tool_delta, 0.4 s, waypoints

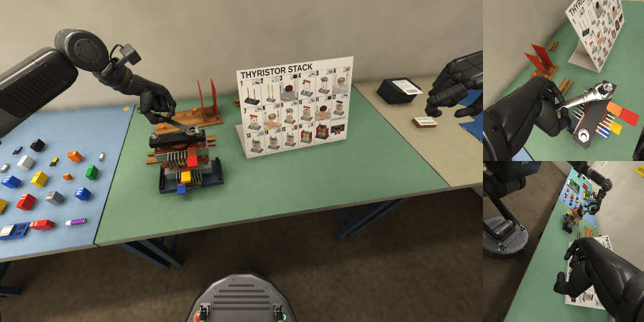R 402 245 303, 0 100 0, -100 0 0, 17, tips 17 25 107, 17 69 108, 6 44 75, -10 40 66, -21 39 59. L -213 356 419, 20 92 -32, -40 -23 -89, 5, tips 17 -33 106, 18 -60 108, 7 -45 63, -10 -43 56, -22 -42 51. Base. Head 0 48. Camera 562, 0 79 62, 100 0 0

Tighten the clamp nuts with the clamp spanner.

R500500500500500500501t501499500i500500500m500500500r500500499l500500500 L504501502500500498495t502498498i501505497m500500501r500500500l501501501 B500500500 E501500
